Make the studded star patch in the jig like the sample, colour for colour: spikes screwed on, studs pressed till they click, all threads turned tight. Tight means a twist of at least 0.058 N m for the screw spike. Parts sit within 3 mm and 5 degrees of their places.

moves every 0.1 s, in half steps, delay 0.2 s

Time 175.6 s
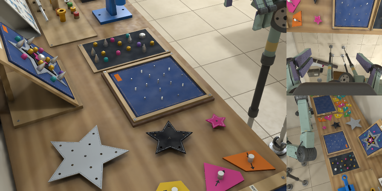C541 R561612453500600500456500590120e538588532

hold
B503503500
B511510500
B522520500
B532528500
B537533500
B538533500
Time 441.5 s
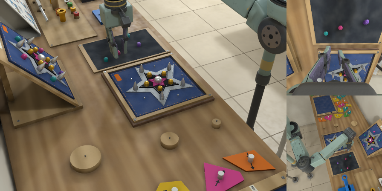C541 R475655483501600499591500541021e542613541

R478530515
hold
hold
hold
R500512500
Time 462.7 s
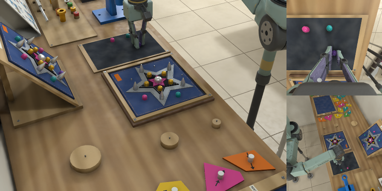C541 R492666513500600500591500542013e570615557

R500500500500500500495
hold
hold
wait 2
R502482499
R503464497
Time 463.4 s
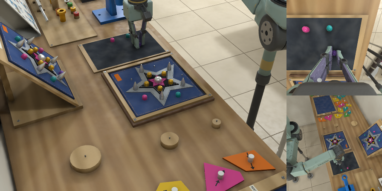C541 R492666513500600500591500542012e570615557

R511454488
R521454473
R537460449
R551470428
R565476411
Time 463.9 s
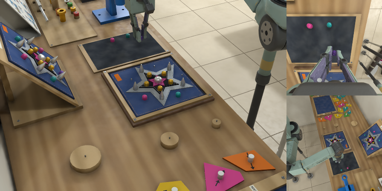C541 R495657510500600500591500542012e571611556

R571484403
R576492395e491470486
R576498395e484468482
R569504405e476478482
R562510416e456508486
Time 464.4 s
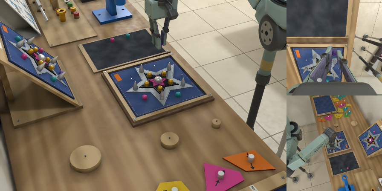C541 R512652486499600501591500542012e571603553

R544516440e457518490
R527518460
R512512479497500499500
R504504492
hold
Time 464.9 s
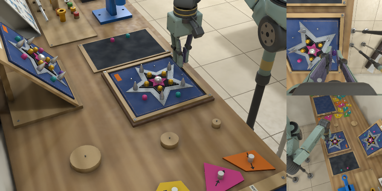C541 R525654469500600501591500541012e562602549

hold
R500516500
R500530500
R500532500
R500526500
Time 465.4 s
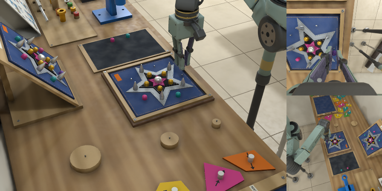C541 R526656467500600500591500541012e562602549

R500520500
R500516500
R500514500
R500512500
hold
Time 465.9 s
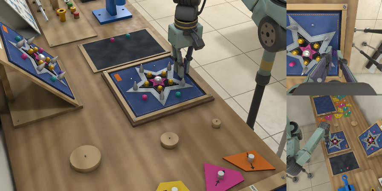C541 R526663467500600500591500542012e561605550

hold
R500504500500500500510
R500504500500500500506
hold
hold
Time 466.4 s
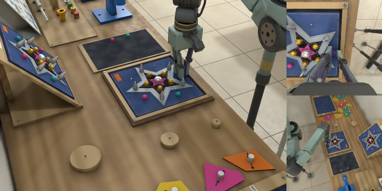C541 R526664467500600500591500542013e561605550

R500498500
R500486500
R500474500500500500482
R500480500
hold
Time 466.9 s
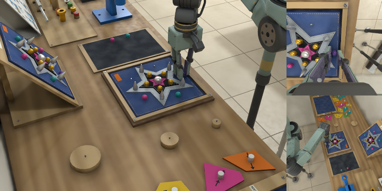C541 R526664467500600500591500542018e561605550

R500500500
hold
R497504499
R493510498
R495514497
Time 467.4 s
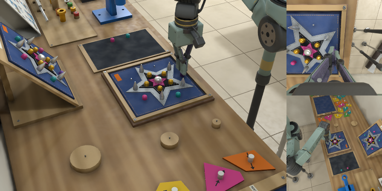C541 R526661467500600500591500542000e561604550

R499518498
R500524500
R500532500
R500532500
hold
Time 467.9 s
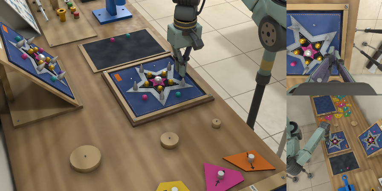C541 R525662466499600500591501542000e560605550

hold
R500506500
R500484500499500498521
R500466500500500500500
R501458502
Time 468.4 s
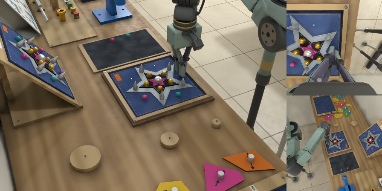C541 R525662466500600500591500542000e560605550

R495468510
R484478522
R471486540e521506512
R458490559e526514517
R448492575e527522519
